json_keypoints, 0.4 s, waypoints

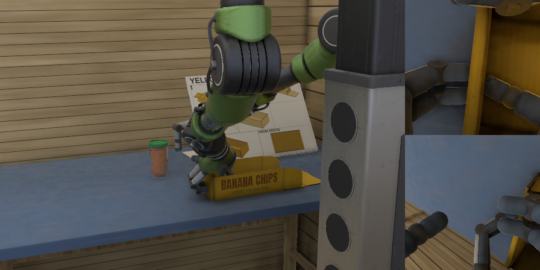R 471 174 878, -8 58 -81, 10 -80 -59, 46, tips 0 -32 129, 12 31 131, -12 31 130. L 423 136 796, 53 6 -85, 3 -100 -5, 8, tips 0 16 127, 12 -8 129, -12 -10 125. Base. Camera -761 614 1263, 90 -36 -24, -37 -93 -1
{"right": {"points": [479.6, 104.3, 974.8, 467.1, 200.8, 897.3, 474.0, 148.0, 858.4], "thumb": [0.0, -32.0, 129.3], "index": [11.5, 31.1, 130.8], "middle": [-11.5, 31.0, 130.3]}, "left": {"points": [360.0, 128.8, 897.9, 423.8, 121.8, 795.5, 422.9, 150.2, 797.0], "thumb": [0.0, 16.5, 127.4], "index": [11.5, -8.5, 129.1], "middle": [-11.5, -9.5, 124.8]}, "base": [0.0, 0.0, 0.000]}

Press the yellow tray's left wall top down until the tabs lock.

{"right": {"points": [480.3, 102.2, 964.9, 470.3, 199.2, 887.6, 475.8, 145.7, 848.4], "thumb": [0.0, -32.7, 129.6], "index": [11.5, 31.8, 130.9], "middle": [-11.5, 31.3, 130.0]}, "left": {"points": [359.3, 128.4, 894.4, 422.3, 125.6, 791.8, 421.8, 145.6, 792.8], "thumb": [0.0, 5.7, 123.0], "index": [11.5, 8.5, 119.0], "middle": [-11.5, -2.9, 120.3]}}
